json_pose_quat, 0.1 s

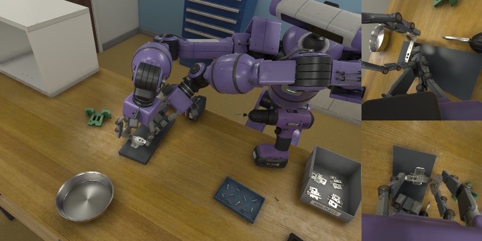R 629 -404 57, 2 -20 -98, 13 -97 20, 85. L 557 -392 53, 66 -38 -65, -72 -58 -39, 0. Camera 1077 -26 648, -67 -32 -67, -49 87 8
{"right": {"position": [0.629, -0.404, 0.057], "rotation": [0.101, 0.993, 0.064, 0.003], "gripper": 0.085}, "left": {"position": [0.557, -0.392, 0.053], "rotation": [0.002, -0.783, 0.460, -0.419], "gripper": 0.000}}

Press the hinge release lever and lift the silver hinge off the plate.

{"right": {"position": [0.636, -0.405, 0.045], "rotation": [0.088, 0.993, 0.076, 0.009], "gripper": 0.075}, "left": {"position": [0.558, -0.392, 0.038], "rotation": [-0.003, -0.788, 0.461, -0.409]}}
